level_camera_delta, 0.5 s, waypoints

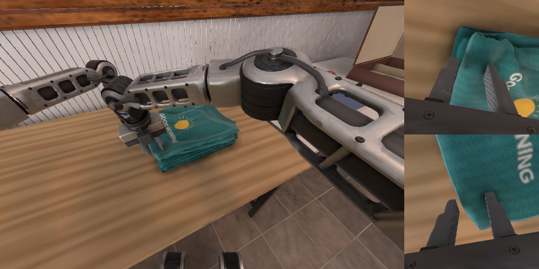R -156 357 291, 8 99 8, 90 -10 42, 34. L -246 356 462, 24 95 20, 87 -30 40, 34. Base. Head 0 45. Camera 1256, 0 71 71, 100 0 0

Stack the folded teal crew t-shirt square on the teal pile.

R475485482492499516506 L472482485493500513526 B500500500
